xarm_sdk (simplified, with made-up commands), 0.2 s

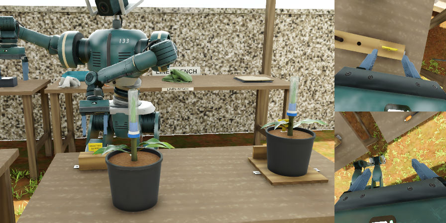R 325 -354 315, 0 0 -100, 0 -100 0, 110. L 417 27 128, 45 13 -88, 27 -96 0, 66. Base. Camera 1563 490 493, -96 -16 -23, -16 99 0
right.set_servo_cartesian([324.9, -354.2, 315.2, 180.0, 0.0, 0.0])
right.set_gripper_position(850)
left.set_servo_cartesian([416.7, 27.0, 128.3, -179.8, -27.9, 15.8])
left.set_gripper_position(511)
base.move(0.0, 0.0, 0.0)

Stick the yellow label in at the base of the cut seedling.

left.set_servo_cartesian([425.2, 30.4, 112.3, -179.8, -27.9, 15.8])
base.move(-0.1, 0.2, 0.0)
